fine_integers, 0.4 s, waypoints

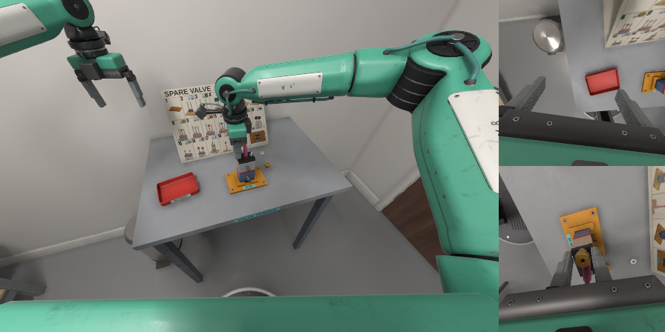R 556 36 163, 0 0 -100, 98 19 0, 29. L 625 378 302, 0 0 -100, 0 -100 0, 110. Camera 136 1 529, 69 -1 -72, -1 -100 0
55574,3554,16273,-19944,-24230,-23,2897,62513,37811,30163,31403,17,-39,11000

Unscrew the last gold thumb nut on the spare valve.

55987,3400,16329,-28174,-13974,-18,2897,62516,37780,30176,31413,16,-23,11000
